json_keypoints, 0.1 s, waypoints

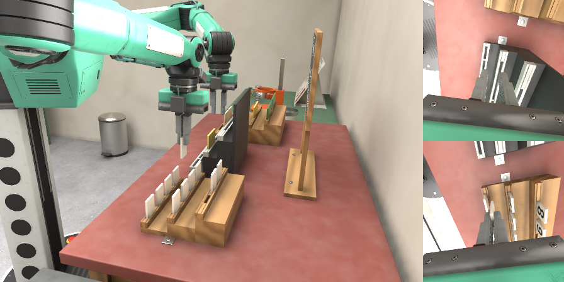R 429 -308 944, -2 -4 -100, 94 -34 0, 4. L 541 -38 943, 0 0 -100, 94 -34 0, 20. Base. Camera 436 -1063 1223, 8 93 -35, 100 -8 2
{"right": {"points": [431.2, -303.0, 1063.4, 418.1, -304.1, 943.5, 440.5, -312.3, 943.5]}, "left": {"points": [540.8, -37.5, 1063.1, 559.8, -44.7, 943.2, 522.3, -31.1, 943.1]}, "base": [0.0, 0.0, 0.000]}

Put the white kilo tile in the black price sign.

{"right": {"points": [471.3, -165.7, 1048.6, 462.0, -161.7, 928.5, 481.3, -168.7, 928.6]}, "left": {"points": [575.4, 107.9, 1054.9, 593.6, 101.4, 934.8, 556.0, 114.9, 935.0]}, "base": [-0.5, 0.0, 0.000]}
